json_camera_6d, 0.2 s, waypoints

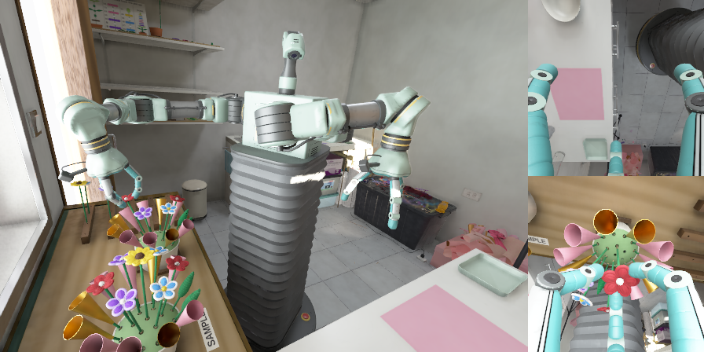R -392 63 688, 16 86 48, -17 -45 87, 35, tips 0 -25 145, 23 12 146, -22 13 146. L 288 75 617, -8 93 36, -85 -25 46, 142, tips 0 82 147, 71 -41 147, -71 -41 147. Base. Camera 591, 8 -93 -36
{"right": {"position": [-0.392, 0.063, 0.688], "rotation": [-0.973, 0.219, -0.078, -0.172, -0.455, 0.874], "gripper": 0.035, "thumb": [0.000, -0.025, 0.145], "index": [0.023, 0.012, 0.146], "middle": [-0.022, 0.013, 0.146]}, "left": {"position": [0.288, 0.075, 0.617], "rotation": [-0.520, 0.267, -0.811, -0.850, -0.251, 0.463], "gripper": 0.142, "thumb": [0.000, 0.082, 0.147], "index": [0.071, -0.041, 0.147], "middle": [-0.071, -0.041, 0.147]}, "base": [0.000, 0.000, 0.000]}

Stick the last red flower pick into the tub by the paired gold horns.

{"right": {"position": [-0.391, 0.076, 0.695], "rotation": [-0.971, 0.223, -0.085, -0.181, -0.455, 0.872], "gripper": 0.020, "thumb": [0.000, -0.013, 0.140], "index": [0.006, 0.003, 0.139], "middle": [-0.005, 0.003, 0.138]}, "left": {"position": [0.288, 0.075, 0.617], "rotation": [-0.520, 0.268, -0.811, -0.850, -0.251, 0.463], "gripper": 0.142, "thumb": [0.000, 0.082, 0.147], "index": [0.071, -0.041, 0.147], "middle": [-0.071, -0.041, 0.147]}, "base": [0.000, 0.000, 0.000]}
